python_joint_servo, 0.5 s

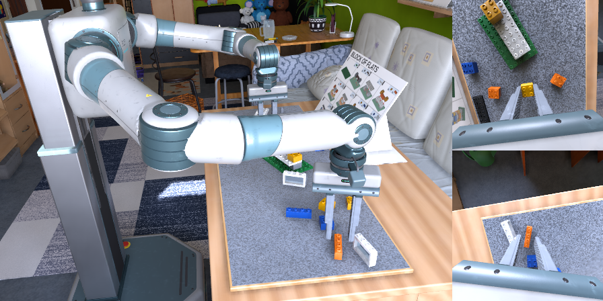R joints 76 63 -82 77 -95 85 -59, 624 -561 61, 0 0 -100, -95 30 0, 36. L joints 77 17 -85 100 -103 93 -8, 562 1 62, 0 0 -100, -100 0 0, 30. Torso joints 710. Base. Camera 360 -1202 630, 4 88 -47, 100 -8 -6
right.servo_j([1.329, 1.101, -1.423, 1.342, -1.663, 1.479, -1.028])
right.gripper.move(0.036)
left.servo_j([1.338, 0.293, -1.484, 1.744, -1.794, 1.622, -0.137])
left.gripper.move(0.030)
torso.move(0.710)
base.move(0.000, 0.000, 0.000)

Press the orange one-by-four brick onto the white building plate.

right.servo_j([1.330, 1.101, -1.423, 1.345, -1.664, 1.480, -1.025])
left.servo_j([1.366, 0.054, -1.449, 1.511, -1.788, 1.663, 0.264])
left.gripper.move(0.000)
